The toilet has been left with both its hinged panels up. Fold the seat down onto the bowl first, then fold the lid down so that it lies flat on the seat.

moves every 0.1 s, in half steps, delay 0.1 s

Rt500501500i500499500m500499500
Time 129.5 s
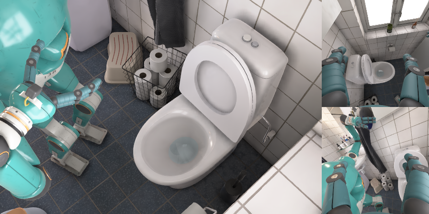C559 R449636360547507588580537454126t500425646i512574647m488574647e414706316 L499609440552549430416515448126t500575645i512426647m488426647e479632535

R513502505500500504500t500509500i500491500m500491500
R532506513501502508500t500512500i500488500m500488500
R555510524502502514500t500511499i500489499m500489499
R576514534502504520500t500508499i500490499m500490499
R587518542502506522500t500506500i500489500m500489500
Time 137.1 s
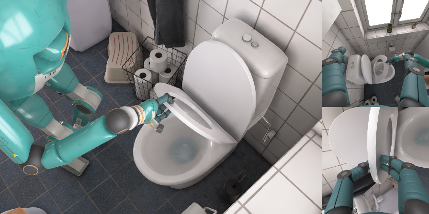C559 R504731386566551556461586468014t500486644i512518645m488518645e397729340 L499609440552549430416515448126t500575645i512426647m488426647e479632535

R438572451507498493500t500500501i500498500m500498500
R440576454507498493500t500498500i500500501m500499500
R445582458505498493500t500500501i500499500
R451586461506498495500m500499500
R458590465506498495500t500494501i500501500m500501501
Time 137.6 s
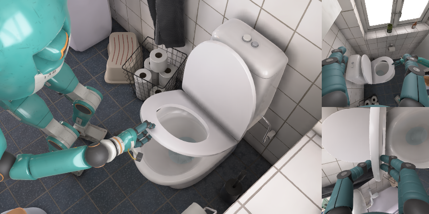C559 R489753373568544559466590472016t500485645i512518646m488518646e375730336 L499609440552549430416515448126t500575645i512426647m488426647e479632535

R462594470504498496500t500494501
R469596475504498496500m500501501e483508524
R471598479504498496500e496512533
R476600483504498496500e510512531
R480602486502496496500e527512527
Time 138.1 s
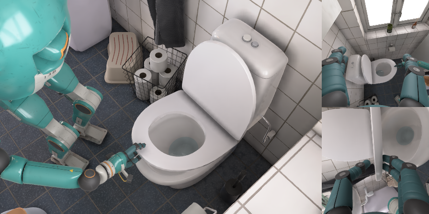C559 R480779366568539562470592475024t500480646i512521647m488521648e371732342 L499609440552549430416515448126t500575645i512426647m488426647e479632535

R485600490i500498500m500498499
R489596493496498500500
R491580495494498503500
R492562497494498505500t500499500i500498500m500498499
R491542495t500497500i500501500m500501499
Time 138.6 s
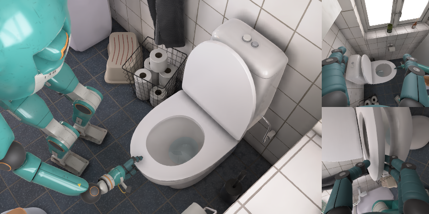C559 R478803363567540562470592473024t500479646i512521647m488521647e383733346 L499609440552549430416515448126t500575645i512426647m488426647e479632535

R489526495
R489516493m500501499
R487514491m500500499
R485512492i500503500
R485512492i500505500m500500501
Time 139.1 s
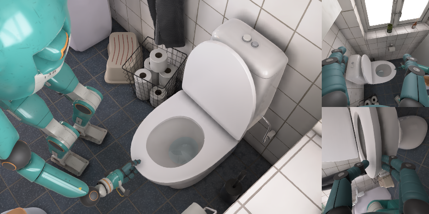C559 R475808361567541562470591472027t500477646i512520646m488522646e385733346 L499609440552549430416515448126t500575645i512426647m488426647e479632535

R485508490
R485500488i500501500
R481494488
R481492488i500499501
R485494492i500499500
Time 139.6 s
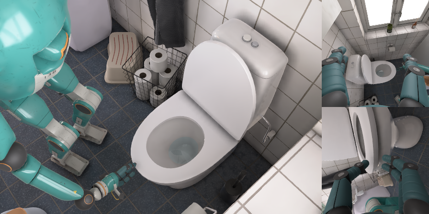C559 R470808358566542562470591472029t500477646i512523647m488522647e381733345 L499609440552549430416515448126t500575645i512426647m488426647e479632535

R493496495
hold
hold
R500496500
R502480500498500502500t500491500i500509500m500509500
